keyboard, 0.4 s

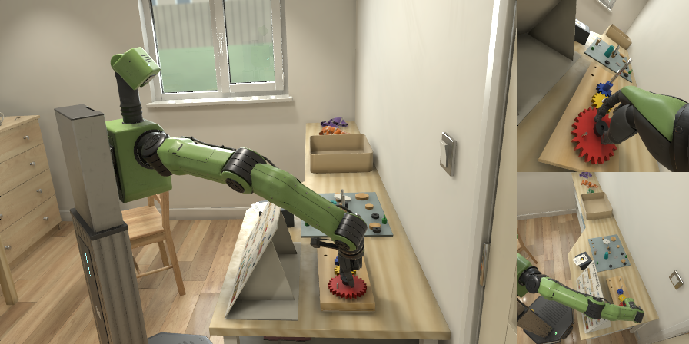R 196 671 1025, 1 100 0, 27 0 96, 3, tips 1 34 125, 28 61 125, 6 45 70, -10 42 61. Base. Camera 737, -2 32 95, 100 6 0

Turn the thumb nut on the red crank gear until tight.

> x3 thumb 5 1 -4 index -4 0 -1
